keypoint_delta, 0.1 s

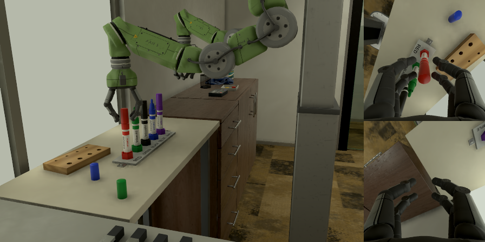R 11 193 1561, 0 100 0, -76 0 -65, 31, tips 19 -24 147, 18 24 146, -18 23 147, -18 -23 146. L -185 247 1019, 1 100 0, -98 1 -18, 33, tips 19 24 147, 18 -25 147, -18 -24 146, -18 24 146. Base. Camera 398, -1 25 97, 100 2 0

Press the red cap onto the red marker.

R500500500496500497503500503t500501499i500500500m500500500r500500500 L499522507503500501494500500t500500500i500500500m500500500r500500500 B500500500
